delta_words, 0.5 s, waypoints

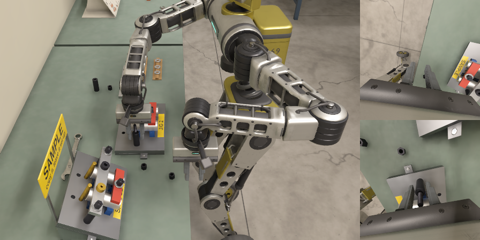R -148 860 929, -1 100 1, -100 -1 -2, 30. L 39 752 658, 0 100 0, -100 0 -2, 26. Base. Camera 924, 0 65 76, 100 0 0

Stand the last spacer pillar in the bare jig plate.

R up 49 tipaway 0 L right 0 B500500500
